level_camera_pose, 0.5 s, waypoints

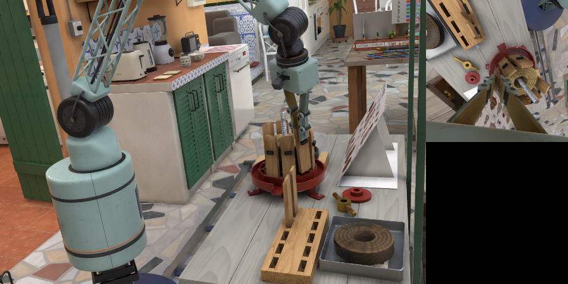R 216 452 1294, 8 97 24, -56 -15 81, 11. Base. Camera 690, -4 33 94, 99 13 0
R554613574508597524444485581011 B500500500

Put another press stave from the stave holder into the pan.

R554613574508596526444483581000
